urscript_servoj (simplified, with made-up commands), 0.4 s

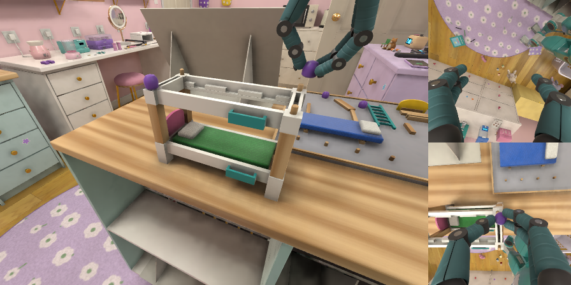R joints 7 125 -2 142 -81 66 34, 269 -365 1000, 11 -17 -98, -94 -34 -4, 12, tips 0 -15 145, 12 13 147, -12 15 146. L joints 58 111 -34 123 -64 93 -104, 300 389 1097, 0 0 -100, -76 -65 0, 112, tips 0 66 145, 12 -64 147, -12 -64 147. Torso joints 485. Base. Head -46 35. Camera 169 -63 1058, 57 -59 -57, -72 -70 0
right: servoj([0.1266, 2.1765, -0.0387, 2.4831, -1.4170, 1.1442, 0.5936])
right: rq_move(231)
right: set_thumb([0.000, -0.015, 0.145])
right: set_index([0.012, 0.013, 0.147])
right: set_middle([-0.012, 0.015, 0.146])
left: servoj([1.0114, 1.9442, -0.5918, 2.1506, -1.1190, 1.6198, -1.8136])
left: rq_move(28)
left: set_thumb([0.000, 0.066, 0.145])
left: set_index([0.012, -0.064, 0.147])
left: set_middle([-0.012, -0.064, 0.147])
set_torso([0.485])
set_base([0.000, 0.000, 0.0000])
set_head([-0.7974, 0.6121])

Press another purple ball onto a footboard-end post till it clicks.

right: servoj([-0.0834, 2.2223, 0.1202, 2.4105, -1.3755, 1.1122, 0.5676])
right: rq_move(255)
right: set_thumb([0.000, -0.004, 0.139])
right: set_index([0.012, 0.005, 0.144])
right: set_middle([-0.012, 0.004, 0.142])
left: servoj([1.0122, 1.9452, -0.5911, 2.1522, -1.1181, 1.6200, -1.8123])
left: rq_move(27)
left: set_index([0.012, -0.065, 0.147])
left: set_middle([-0.012, -0.065, 0.147])
set_base([0.000, 0.000, 0.0001])
